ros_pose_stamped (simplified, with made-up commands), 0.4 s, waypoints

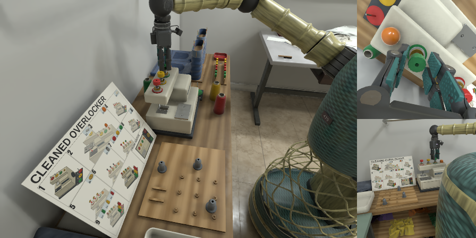R 851 -197 246, 0 0 -100, -24 97 0, 36. Base. Camera 750 582 617, 4 -75 -66, -100 -5 0
pose: {position: {x: 0.8507, y: -0.1965, z: 0.2460}, orientation: {x: 0.123, y: -0.992, z: 0.001, w: 0.001}}
gripper: {position: 0.0357}
base: {forward: 0.0000, left: 0.0000, turn_left: 0.000}

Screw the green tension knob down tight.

pose: {position: {x: 0.8503, y: -0.1965, z: 0.2466}, orientation: {x: 0.121, y: -0.993, z: 0.001, w: 0.000}}
gripper: {position: 0.0207}
